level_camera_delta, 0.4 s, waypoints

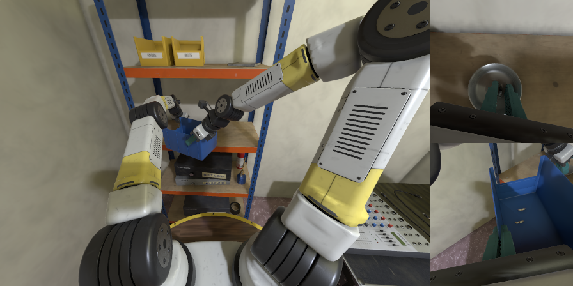R -113 330 548, -62 70 37, 48 -3 88, 3. L -212 451 977, 19 82 54, 95 0 -33, 16. Camera 476, 0 53 85, 100 0 0

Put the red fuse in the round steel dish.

R500499500501500500498 L501495499500500500508
